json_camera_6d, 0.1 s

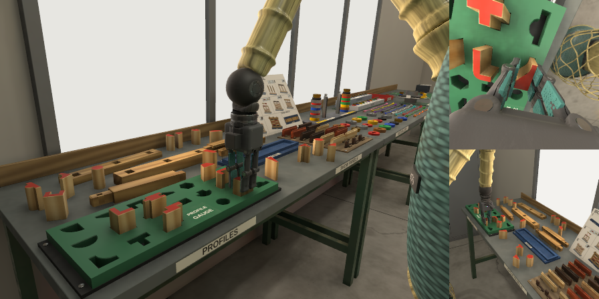R 45 78 769, -1 96 29, 73 20 -66, 25. Base. Camera 354, 1 -96 -29
{"arm": {"position": [0.045, 0.078, 0.769], "rotation": [0.689, -0.206, 0.695, 0.725, 0.204, -0.658], "gripper": 0.025}, "base": [0.000, 0.000, 0.000]}

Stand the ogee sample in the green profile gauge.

{"arm": {"position": [0.045, 0.078, 0.769], "rotation": [0.689, -0.208, 0.694, 0.725, 0.210, -0.656], "gripper": 0.040}, "base": [0.000, 0.000, 0.000]}
